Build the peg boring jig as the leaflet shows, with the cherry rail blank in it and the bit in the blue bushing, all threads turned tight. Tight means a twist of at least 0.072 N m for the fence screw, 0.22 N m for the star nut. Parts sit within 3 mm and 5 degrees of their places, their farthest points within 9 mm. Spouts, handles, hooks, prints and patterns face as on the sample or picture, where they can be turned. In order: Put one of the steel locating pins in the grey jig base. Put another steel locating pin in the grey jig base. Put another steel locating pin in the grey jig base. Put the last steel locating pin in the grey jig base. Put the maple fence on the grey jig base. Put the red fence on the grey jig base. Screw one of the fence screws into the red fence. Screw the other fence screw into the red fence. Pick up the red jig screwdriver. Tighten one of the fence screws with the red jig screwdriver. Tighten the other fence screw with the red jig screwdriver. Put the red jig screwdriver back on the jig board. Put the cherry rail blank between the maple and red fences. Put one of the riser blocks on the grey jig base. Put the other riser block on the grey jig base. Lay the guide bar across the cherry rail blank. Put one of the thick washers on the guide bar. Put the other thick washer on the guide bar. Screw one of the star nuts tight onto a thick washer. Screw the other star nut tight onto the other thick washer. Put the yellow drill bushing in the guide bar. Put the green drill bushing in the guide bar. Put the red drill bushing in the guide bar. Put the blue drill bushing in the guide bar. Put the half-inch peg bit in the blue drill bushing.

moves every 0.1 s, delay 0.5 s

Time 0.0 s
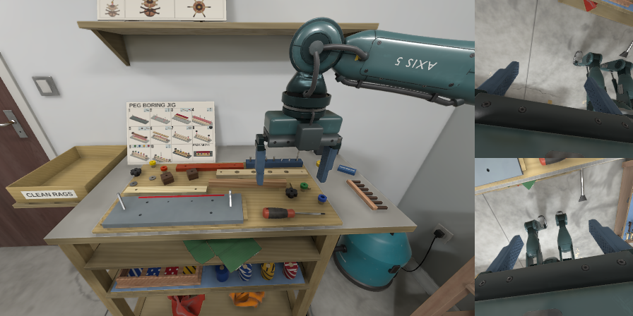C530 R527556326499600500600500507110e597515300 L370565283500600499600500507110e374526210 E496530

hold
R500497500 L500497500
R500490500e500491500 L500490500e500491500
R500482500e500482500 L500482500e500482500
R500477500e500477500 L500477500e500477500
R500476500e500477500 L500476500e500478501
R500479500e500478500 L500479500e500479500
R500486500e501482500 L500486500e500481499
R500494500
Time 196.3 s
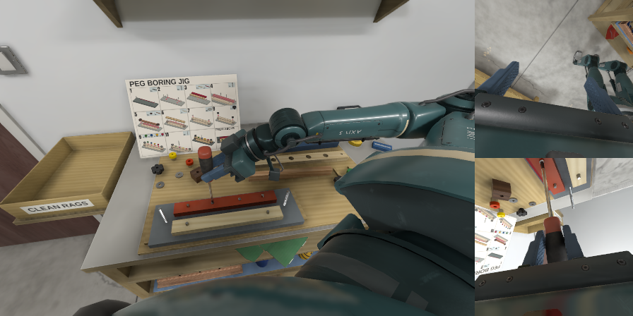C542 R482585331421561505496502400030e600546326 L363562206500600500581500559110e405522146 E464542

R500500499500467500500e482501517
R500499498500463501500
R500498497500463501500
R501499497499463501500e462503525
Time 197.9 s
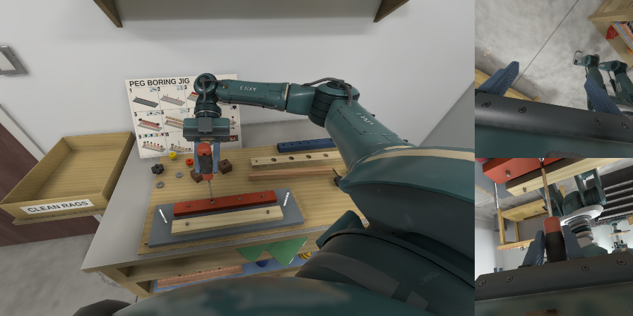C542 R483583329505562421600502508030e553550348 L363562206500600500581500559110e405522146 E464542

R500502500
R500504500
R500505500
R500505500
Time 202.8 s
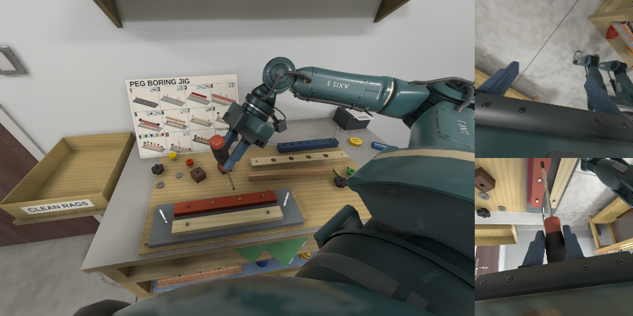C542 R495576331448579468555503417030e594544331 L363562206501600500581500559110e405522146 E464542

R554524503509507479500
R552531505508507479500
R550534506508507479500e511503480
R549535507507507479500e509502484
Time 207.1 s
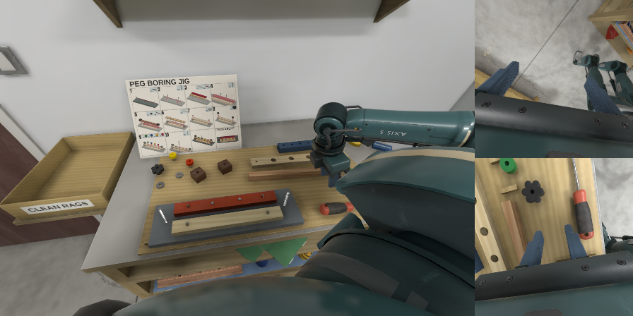C542 R568608348527596503514500401036e616543303 L363562206500600500581500559110e405522146 E464542

hold
R500500500500500500500
hold
R500502500
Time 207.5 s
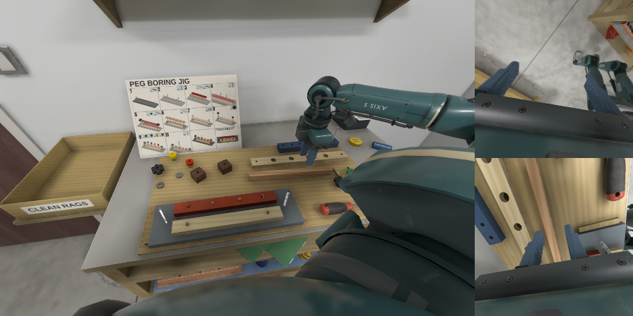C542 R555602363503600501512500401036e610544313 L363562206500600500581500559110e405522146 E464542

R498509500
R495518500
R492527500
R491532500
R492530499
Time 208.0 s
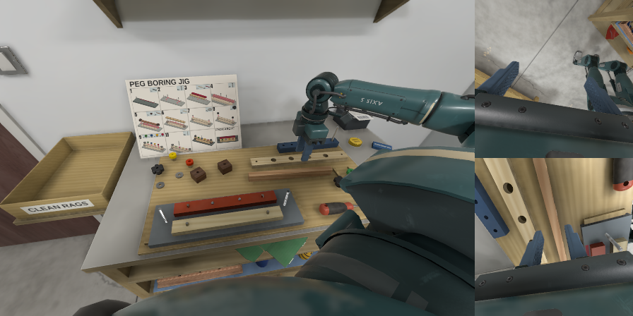C542 R553601366499600500511500401036e609544315 L363562206500600500581500559110e405522146 E464542

R494526499
R497521500
R499517500
R500509500
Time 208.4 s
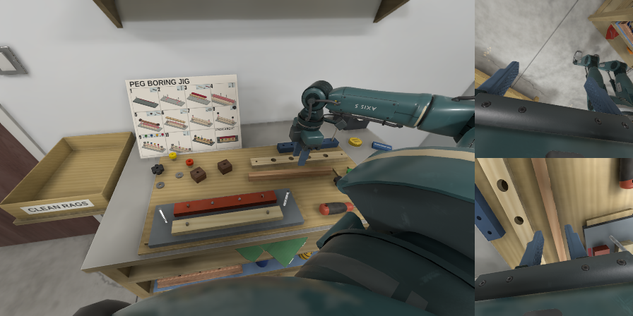C542 R551608366499600500511500401036e608545317 L363562206500600500581500559110e405522146 E464542

hold
R500500500
R500500500500500500464
hold
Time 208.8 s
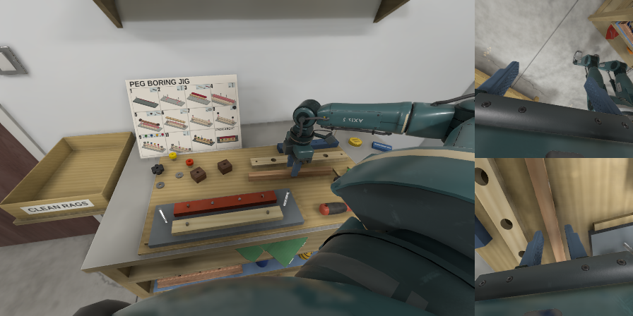C542 R548619366500600500511500401036e605546320 L363562206500600500581500559110e405522146 E464542

hold
hold
hold
hold
hold
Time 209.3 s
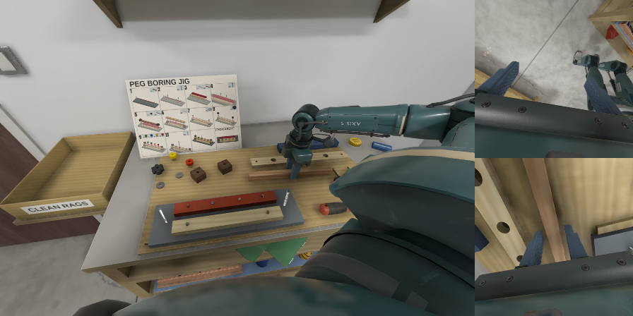C542 R548622366499600500511500401036e605546320 L363562206500600500581500559110e405522146 E464542

hold
R496488497
R489477492
R477473483500499500500
R466476474
R459477471500499500500
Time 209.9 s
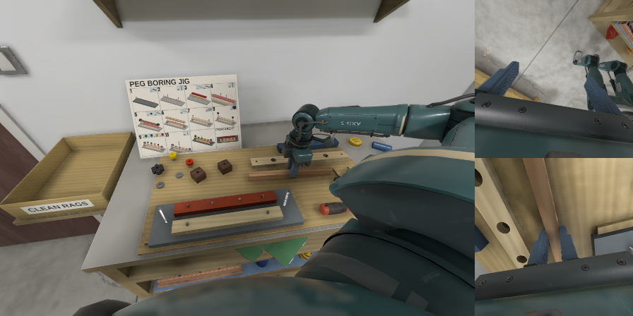C542 R548622366499600500511500401019e605546320 L363562206500600500581500559110e405522146 E464542

R458477471500499500500
R459478470e480497520 Le500500500
R459478470500499500500
R459478470500498500500
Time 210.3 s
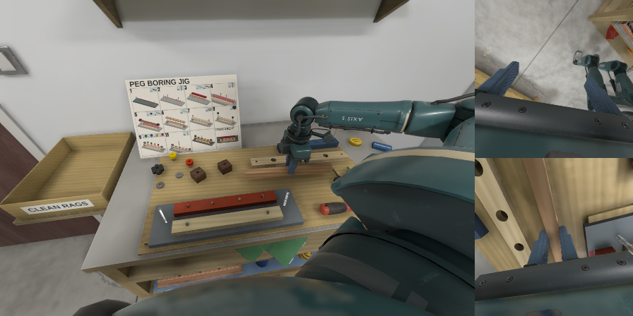C542 R544615362499600500512500401019e605546320 L363562206500600500581500559110e405522146 E464542

R459480469
R458482469
R457488469499499501500
R458500470e454498522
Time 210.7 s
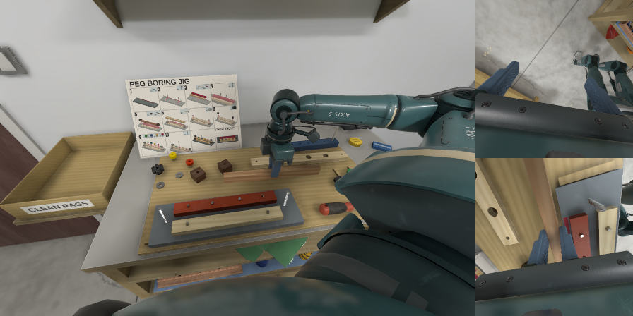C542 R526605349500600501513501401019e598546327 L363562206500600500581500559110e405522146 E464542

R463511473e456501516
R477521483500499500500e472504511
R491524494e488510503
R499516500e500506501
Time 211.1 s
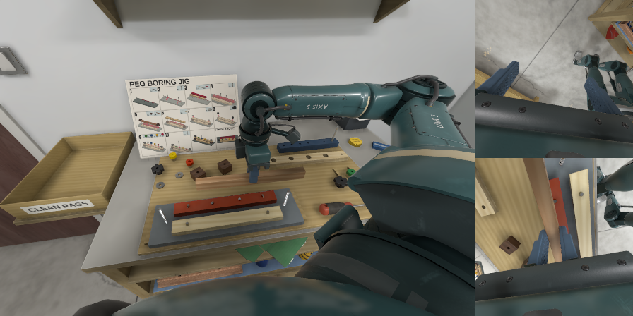C542 R509596336500600501515501401019e584544338 L363562206500600500581500559110e405522146 E464542

Re502502499 Le498504501
R501500500
hold
R501502500499500500500
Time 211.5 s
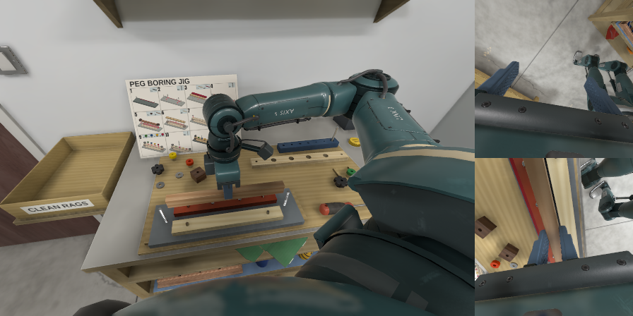C542 R495600326500600500516500401019e567544345 L363562206500600500581500559110e405522146 E464542

R500509501494500499500
R500517501489500498500
R500519501488500498500
R500515501491500499500
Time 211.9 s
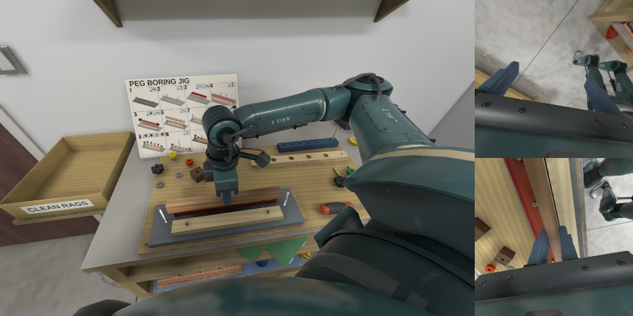C542 R494604326500600500516500401019e567546345 L363562206500600500581500559110e405523146 E464542

R500510501495500500500
R500506501
R500504501501500500500
R499503501502500500500
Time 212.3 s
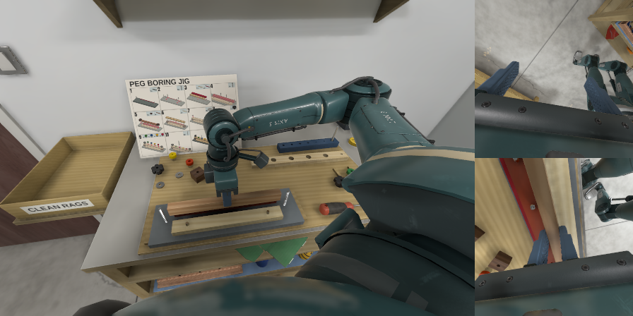C542 R494608326502600492516492402019e567548345 L363562206500600500581500559110e405523146 E464542

R500503500505500501500
R500503499508500501500
R500504499510500502500
R500504498510500502500
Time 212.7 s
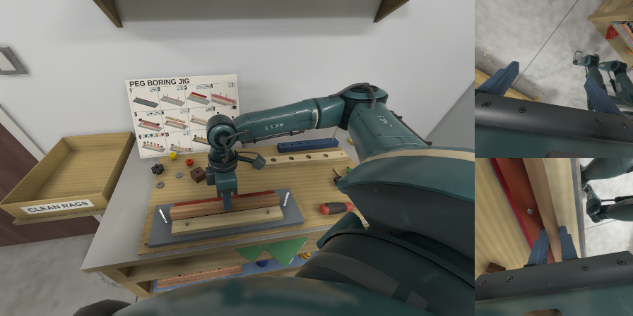C542 R494613326502599483516483403019e567551345 L363562206500600500581500559110e405523146 E464542

R500502499507500501500
hold
R500500500
hold
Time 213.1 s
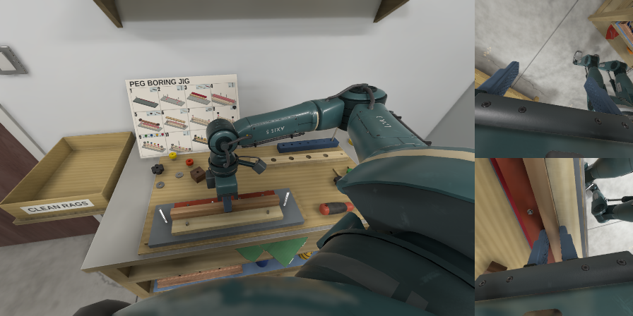C542 R494614326502600490516490402019e567551345 L363562206500600500581500559110e405523146 E464542

hold
hold
R501504500
R502508500
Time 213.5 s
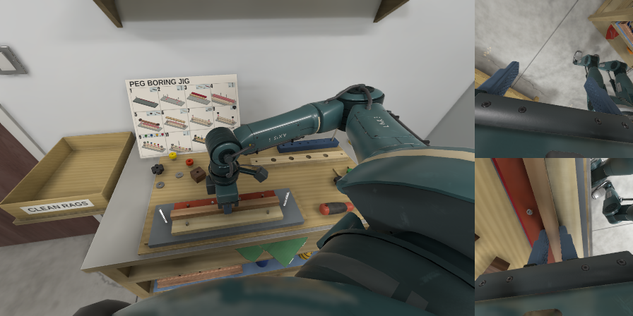C542 R494615326500600501516501401019e566551345 L363562206500600500581500559110e405523146 E464542

R502506500
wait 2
R501502500500500500510
R501502500500500500509
hold
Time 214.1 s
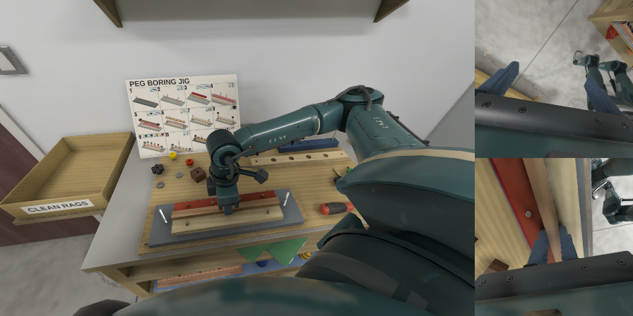C542 R495617326500600500516500401019e566552345 L363562206500600500581500559110e405523146 E464542

hold
R500496499500498500500
R499485501500495500500
R492479511500491500500
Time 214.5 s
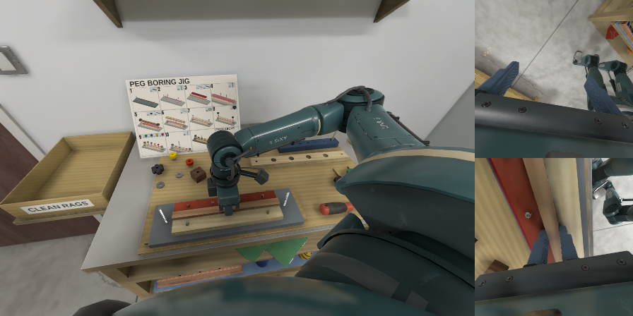C542 R495617326500600501516501401024e567552345 L363562206500600500581500559110e405523146 E464542

R482483523500487500500
R474491534500485500528e481491506
R471498539500485500500e475495506 Le501497500
R470501541500485500500
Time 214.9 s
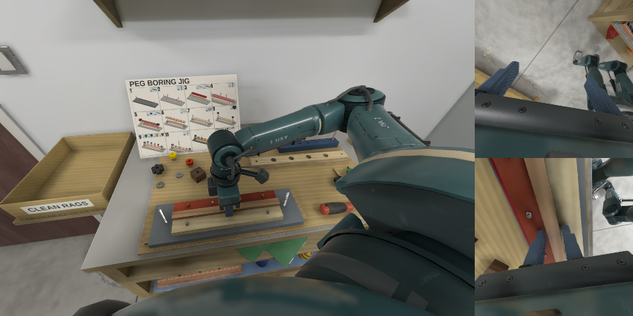C542 R495616326500600500518500402028e567552345 L363562206500600500581500559110e405523146 E464542

R470504540500484500500
R470508540500484500500
R470508540501485500500
R474508535501487500500
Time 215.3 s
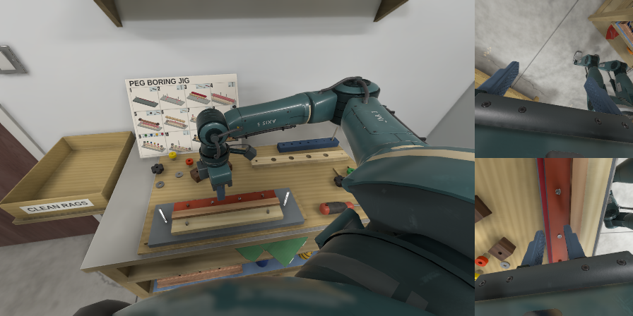C542 R487609337500600500536500407037e562548346 L363561206500600500581500559110e405522146 E464542

R480507527501490501500
R488506516500494501500
R495503507
R499501501501499500500
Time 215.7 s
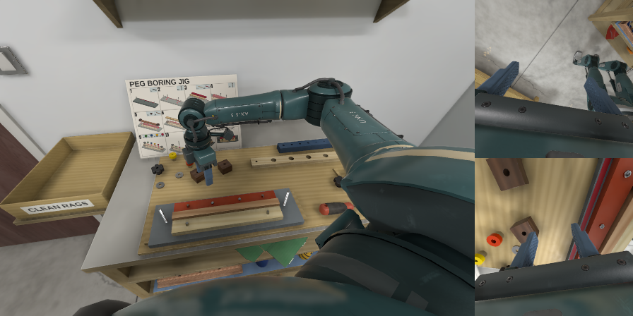C542 R474612354500600500556500417056e550549348 L363562206500600500581500559110e405522146 E464542

R500500500
hold
R500505501500500500500
R500513501500499500500
